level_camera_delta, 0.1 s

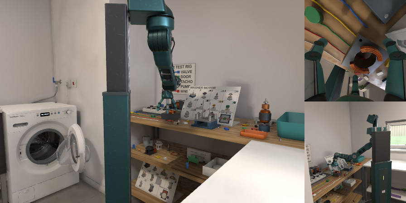R 118 219 1482, 0 100 0, 84 0 -54, 148, tips 0 -84 153, 73 42 153, -73 42 153. Base. Camera 296, 0 10 99, 100 0 0

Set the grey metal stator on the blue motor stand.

R500518500500500500500 B500500500
